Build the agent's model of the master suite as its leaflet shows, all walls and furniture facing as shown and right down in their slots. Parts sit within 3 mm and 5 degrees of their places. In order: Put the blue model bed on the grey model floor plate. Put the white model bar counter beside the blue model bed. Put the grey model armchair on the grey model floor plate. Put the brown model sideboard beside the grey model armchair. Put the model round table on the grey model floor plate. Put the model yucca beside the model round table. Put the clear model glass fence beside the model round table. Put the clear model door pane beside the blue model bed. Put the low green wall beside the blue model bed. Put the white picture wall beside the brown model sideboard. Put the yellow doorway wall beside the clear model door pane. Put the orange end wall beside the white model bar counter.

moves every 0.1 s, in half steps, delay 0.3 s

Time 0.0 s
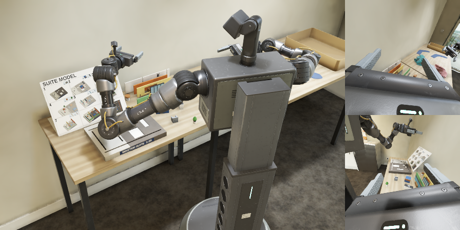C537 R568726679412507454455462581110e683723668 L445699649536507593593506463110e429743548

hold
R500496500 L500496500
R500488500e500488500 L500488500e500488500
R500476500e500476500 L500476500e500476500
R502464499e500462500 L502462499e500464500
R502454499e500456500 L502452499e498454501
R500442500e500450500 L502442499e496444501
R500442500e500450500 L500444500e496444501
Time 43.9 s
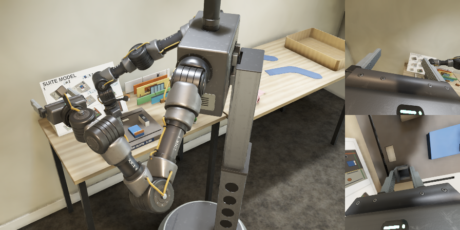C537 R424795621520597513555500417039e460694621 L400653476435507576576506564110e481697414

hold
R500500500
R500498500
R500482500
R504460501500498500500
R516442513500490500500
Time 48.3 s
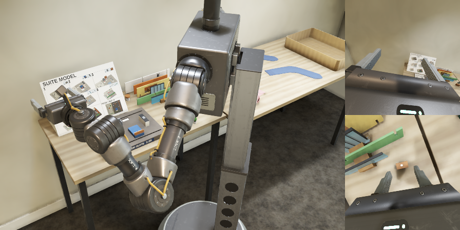C537 R520789692485592537592500538060e550673708 L400653476435507576576506564110e481697414

R497528511
R499518507
R499510504
R499504501
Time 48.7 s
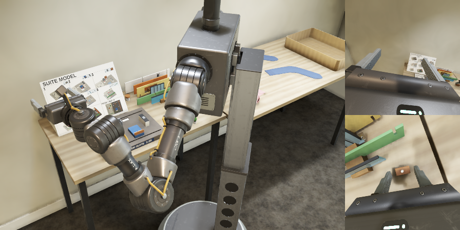C537 R518797696485592537592500538060e546678707 L400653476435507576576506564110e481697414

hold
hold
R500500500500498500460
R500500500500498500460
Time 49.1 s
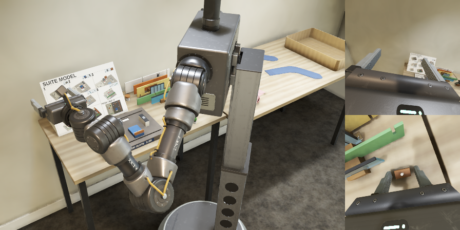C537 R517800697485592537592500539060e545680706 L400653476435507576576506564110e481697414

R500500500500500500460
R500500500500500500460
R500500500500500500490
R501500499500500500490
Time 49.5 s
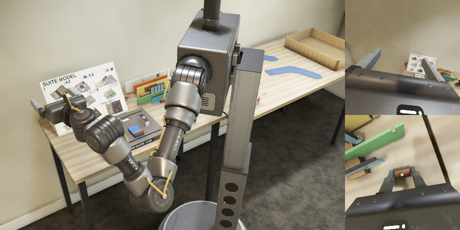C537 R517800697484592537592500539038e545680706 L400653476435507576576506564110e481697414

R501500499500500500490
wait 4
R494484497
R484468490
R462460473500498500500
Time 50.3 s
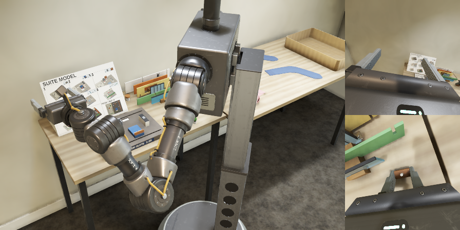C537 R517800696484592537592500539037e545680706 L400653476435507576576506564110e481697414

R441464458500496500500
R421476443500496500500e436516493
R411484439500496500500e414528484
R405490434500496500500
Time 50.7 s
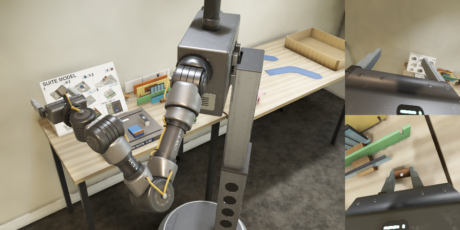C537 R513794693484592537592500540037e545678707 L400653476435507576576506564110e481697414

R405494434501494499500
R405496434501494499500
R408496436501494499500
R408494434500494500500
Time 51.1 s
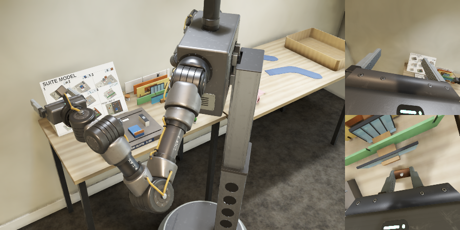C537 R496791680482592536590501543037e531682705 L400653476435507576576506564110e481697414

R407494432500494500500e397526442
R407496432500494500500
R407496435501494499500
R408496434501494499500
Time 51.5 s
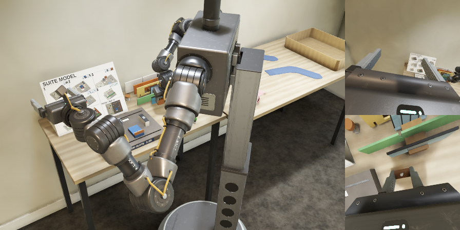C537 R477790667481592535588501547037e511690696 L400653476435507576576506564110e481697414

R408494434500494500500
R407494432500494500500
R408494434500494500500
R412496438500494500500
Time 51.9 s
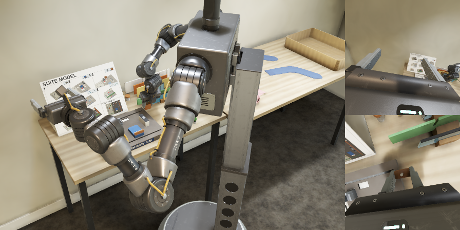C537 R459789654480592535586500550037e493694683 L400653476435507576576506564110e481697414

R421498443
R435502452
R449504463499498501500
R465506476500496503500
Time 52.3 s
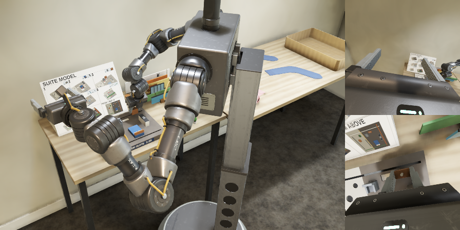C537 R442788641479592534584499554037e480696669 L400653476435507576576506564110e481697414

R477506486
R490508493
R497508497
hold
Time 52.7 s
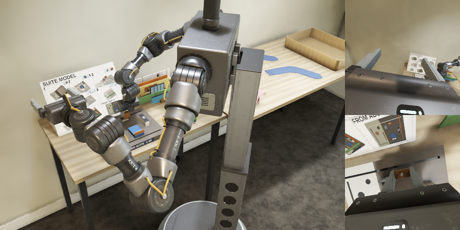C537 R432789634478591534583500555037e473696659 L400653476435507576576506564110e481697414

hold
R500500500
hold
hold
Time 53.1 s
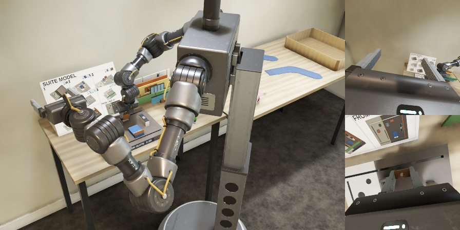C537 R431791634477591534583500555037e473697658 L400653476435507576576506564110e481697414

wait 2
R501502499
R503504497499500499500
hold
R500506500
R500508500
R500508500
R501508501
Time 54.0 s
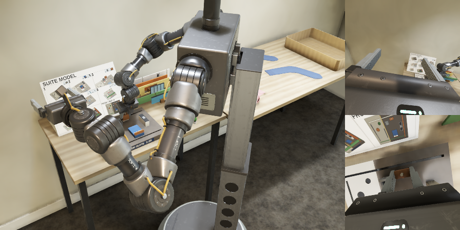C537 R432791633478592533583500555037e473697658 L400653476435507576576506564110e481697414

R501508501
R503510500
R500512500
hold
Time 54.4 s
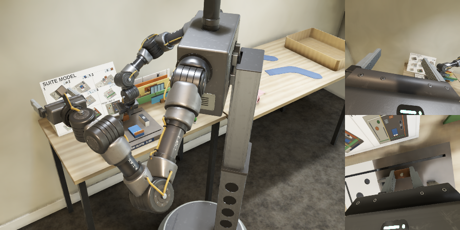C537 R431793633478592533583500555037e473698657 L400653476435507576576506564110e481697414

R500504500
R500504500500500500500
hold
hold
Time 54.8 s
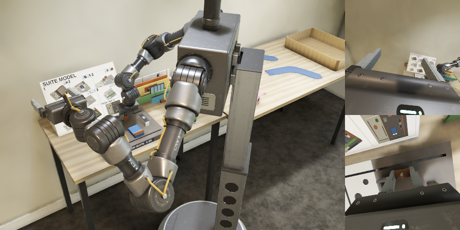C537 R432794633478592533583500555037e473698657 L400653476435507576576506564110e481697414

hold
R500504500500500500510
R500504500500500500508
hold
hold
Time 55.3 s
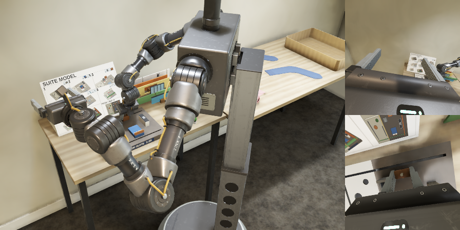C537 R432794633478591534583500555037e473698657 L400653476435507576576506564110e481697414

hold
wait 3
R499480501
R500458503500498500500e490474513
R501434516500494500500e490454533
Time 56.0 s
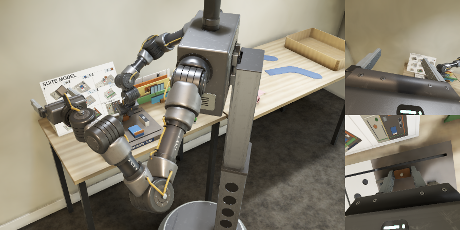C537 R432794633478591534583500555045e473699657 L400653476435507576576506564110e481697414

R504424535500486500503e493434550
R507432566501476501500e516428581
R513452592501466501504
R518476612503462500500
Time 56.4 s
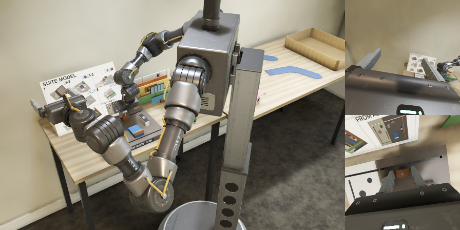C537 R432787634477591533582500557045e472694659 L400653476435507576576506564110e481697414

R518490617503462503500
R518502617503462503500
R516504615501462504503
R514504616500462503500e595466572
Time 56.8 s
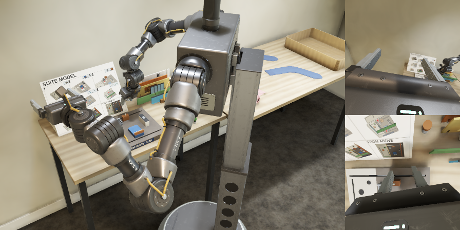C537 R433777650470591529569500572049e479682678 L400653476436507576576506564110e481697414

R513508615500464503500e585472557
R504522603501466504500e561486535
R496536583501470504500
R483548554500480503500
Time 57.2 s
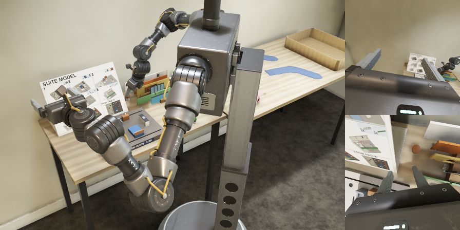C537 R437777673462590522549499587052e498676695 L400653476436507576576506564110e481697414

R476552527499490501503
R479544507
R484530501
R490518501501500501500
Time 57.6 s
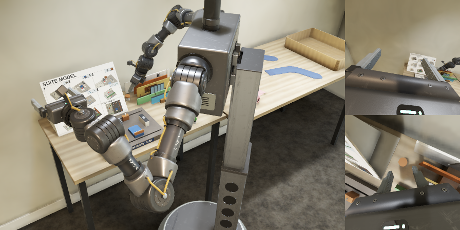C537 R436783690457589514531500595052e505675699 L400653476435507576576506564110e481697414

R496512501
hold
hold
hold
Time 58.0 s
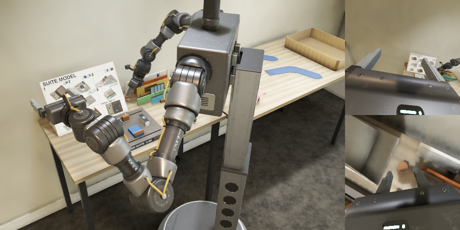C537 R432790691457589513529500596055e502681696 L400653476435507576576506564110e481697414

R493512501
R487524504
R483534506
R483532506
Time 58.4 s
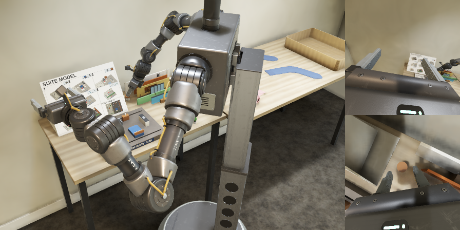C537 R432791691457589513529500596055e502681695 L400653476435507576576506564110e481697414

R487526504
R492518503
R496512501
R496506501
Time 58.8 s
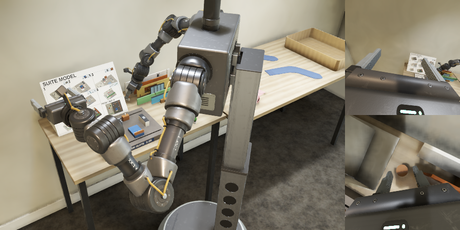C537 R429797692457589513529500596055e499686692 L400653476435507576576506564110e481697414

hold
hold
hold
R501500499500500500460
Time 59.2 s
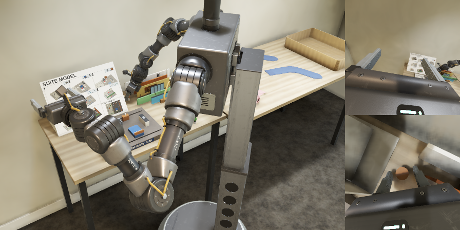C537 R428799692457589513529500596055e497688690 L400653476435507576576506564110e481697414

R501500499500500500460
R500500500500500500460
hold
R500500500500500500461
hold
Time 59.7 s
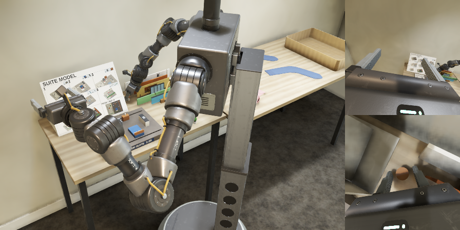C537 R428799692457589513529500596047e497688689 L400653476435507576576506564110e481697414

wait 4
R500482500
R501460499
R504432490
R513420476500498500500
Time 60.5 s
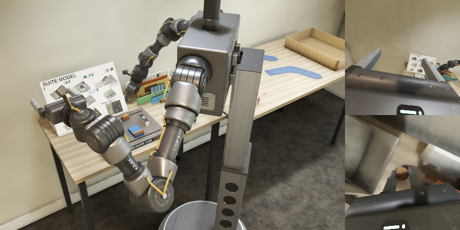C537 R428799692457589513529500596031e497688689 L400653476435507576576506564110e481697414

R520416455500494500500e520438534
R528424432499492499500
R537444412499492499500
R544466400500490500500
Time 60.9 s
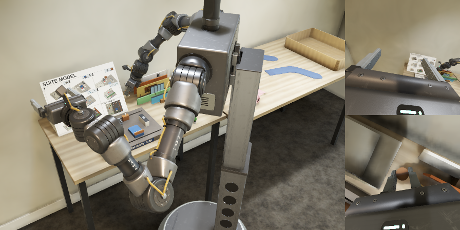C537 R429788690456589514529500596031e501680695 L400653476435507576576506564110e481697414

R545484393500490500500
R542492390500490500500
R532496385499488499500
R520496384499488499500e453516470
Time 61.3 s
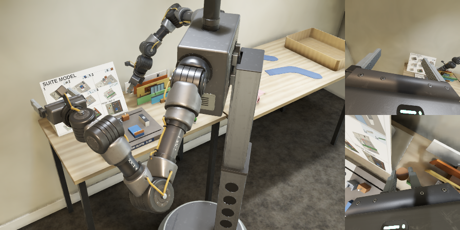C537 R436776675456589511524500597031e504673699 L400653476435507576576506564110e481697414

R500494387500488500500e436518456
R483494387500486500500e424514446
R463496390500486500500e417514436
R446494398500488500500e417514428
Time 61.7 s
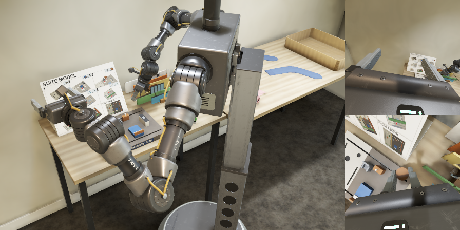C537 R443775653455589507516500599031e499676696 L400653476435507576576506564110e481697414

R432494407500490500500e421510424
R424494412500490500500
R417496419500490500500
R415498424500490500500
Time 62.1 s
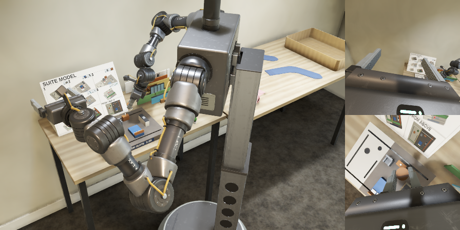C537 R437774631454589503507500600031e484679684 L400653476435507576576506564110e481697414

R414504425500490500500
R417516428500490500500
R429536438500492500500
R442552451500494500500
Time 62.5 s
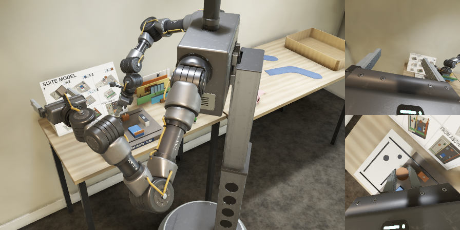C537 R421773615454589500501500600031e470680668 L400653476435507576576506564110e481697414

R463560469499496501500
R482558484499496501500
R494544497
R499530501
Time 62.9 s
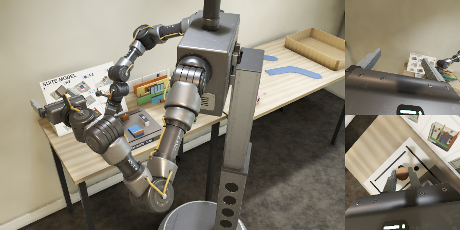C537 R407780602455589498495500600031e463684652 L400653476435507576576506564110e481697414

R500518500
R500512500
hold
R501502501
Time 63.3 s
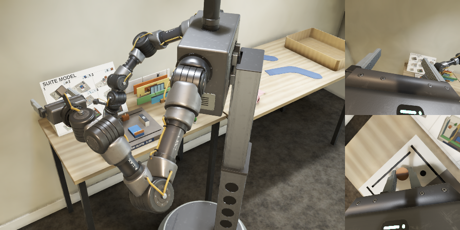C537 R404789600455589497493500600031e464690646 L400653476435507576576506564110e481697414

hold
hold
hold
hold
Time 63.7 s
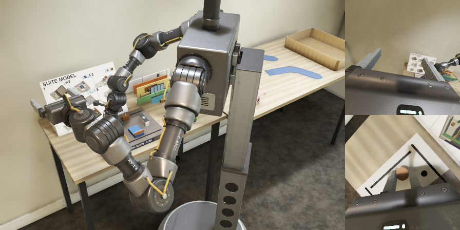C537 R404790599455589497493500600031e464691645 L400653476435507576576506564110e481697414

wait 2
R501502501
R501504501503500500500
R501508501
R500508500
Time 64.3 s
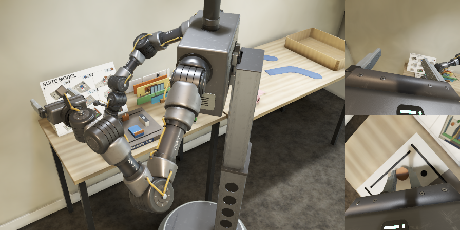C537 R404790600455589497493500600031e464691646 L400653476435507576576506564110e481697414

R500508503
R500508500
R500508500
R501508499
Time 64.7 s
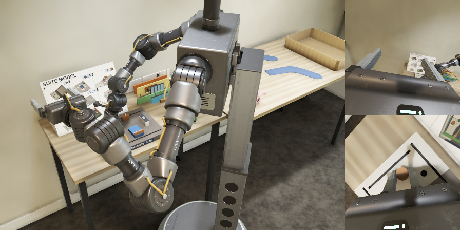C537 R404792600455589498493499600031e464692645 L400653476435507576576506564110e481697414

R500508500
hold
hold
hold
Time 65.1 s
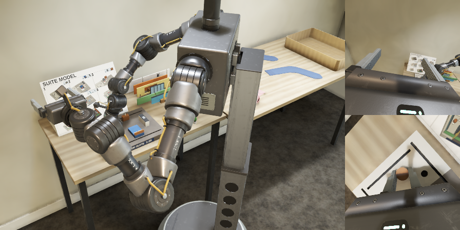C537 R404793600455589498493499600031e464693644 L400653476435507576576506564110e481697414

hold
R500504500500500500510
R500504500500500500509
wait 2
R500498500
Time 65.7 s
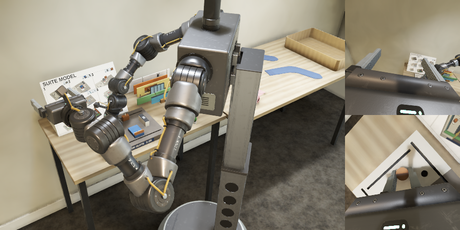C537 R404793600455589498493499600031e464693644 L400653476435507576576506564110e481697414

hold
hold
hold
hold
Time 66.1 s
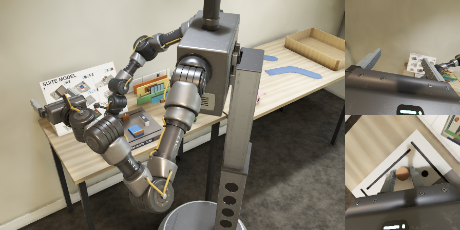C537 R404794600455589498493499600040e464693644 L400653476435507576576506564110e481697414

R500480500
R506460503e493468524
R533444510
R566448518499498499500
R595462524
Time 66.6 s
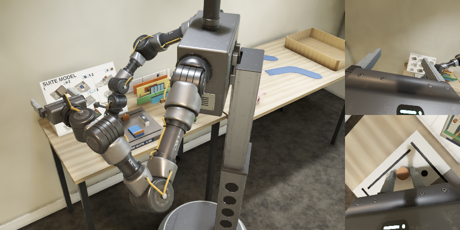C537 R404791600454589498493499600040e464693644 L400653476435507576576506564110e481697414

R609478530500496497503
R619492531
R619498531500496497500
R620502530500496497500e545504559
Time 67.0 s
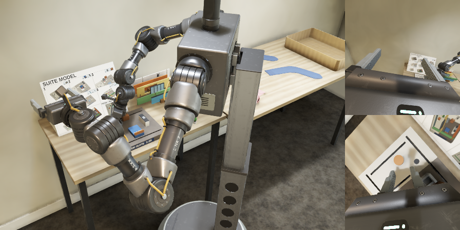C537 R417782603455589497492500600040e466686656 L400653476436507576576506564110e481697414

R622502531501496496500e545502557
R619500531500496497500e551506554
R619502531499494496503
R619502531
